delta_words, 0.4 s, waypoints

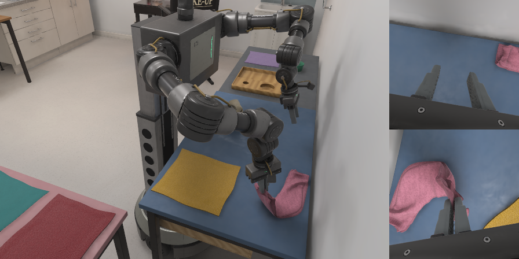R 260 751 684, 18 98 -1, -93 16 -34, 5. L 457 678 1034, 33 93 -18, -44 -1 -90, 46. Base. Camera 1668, 1 59 81, 100 -2 0

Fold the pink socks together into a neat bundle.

R right 56 up 33 away 41 tipnear 8 ccw 17 tipright 2 close 4 L right 1 away 1 tipaway 0 B500500500
